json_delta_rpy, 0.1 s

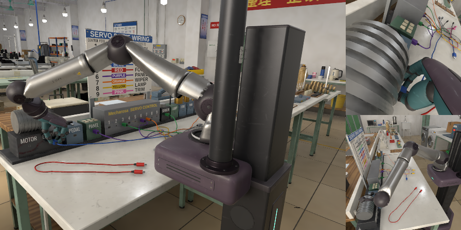R 611 241 61, 19 1 -98, -4 -100 -2, 10, tips 13 35 124, 25 59 125, 6 61 125, -10 43 56, -22 42 51. Base. Camera -305 611 403, 63 -74 -25, -75 -66 4

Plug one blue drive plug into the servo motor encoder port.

{"arm": {"position": {"x": 1.9, "y": 1.2, "z": -0.1}, "rotation": {"roll": -0.1, "pitch": -0.3, "yaw": -1.8}, "grip": 0.00, "thumb": {"thumb_x": -0.1, "thumb_y": -0.8, "thumb_z": 1.0}}, "base": {"forward": -0.1, "left": 0.1, "turn_left": 0.0}}
